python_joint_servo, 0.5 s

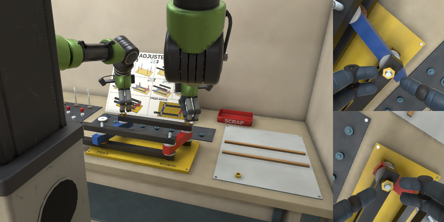R joints -9 8 78 17 -54 150, 547 -128 111, -7 -4 -100, -84 -54 8, 28, tips 0 -23 130, 12 22 131, -12 22 131. L joints -18 11 74 -30 -64 -121, 550 112 112, -7 -3 -100, 84 53 -7, 28, tips 0 23 129, 12 -22 130, -12 -22 131. Torso joints 833. Base. Camera -315 -298 496, 89 26 -38, 28 -96 2
right.servo_j([-0.151, 0.136, 1.355, 0.298, -0.937, 2.617])
right.gripper.move(0.028)
right.move_thumb(0.000, -0.023, 0.130)
right.move_index(0.012, 0.022, 0.131)
right.move_middle(-0.012, 0.022, 0.131)
left.servo_j([-0.316, 0.189, 1.287, -0.531, -1.110, -2.111])
left.gripper.move(0.028)
left.move_thumb(0.000, 0.023, 0.129)
left.move_index(0.012, -0.022, 0.130)
left.move_middle(-0.012, -0.022, 0.131)
torso.move(0.833)
base.move(0.000, 0.000, 0.000)

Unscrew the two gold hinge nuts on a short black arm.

right.servo_j([-0.158, 0.130, 1.346, 0.269, -0.898, 2.676])
right.move_thumb(0.000, -0.024, 0.130)
right.move_index(0.012, 0.022, 0.130)
right.move_middle(-0.012, 0.023, 0.131)
left.servo_j([-0.310, 0.177, 1.288, -0.514, -1.065, -2.156])
left.move_thumb(0.000, 0.024, 0.129)
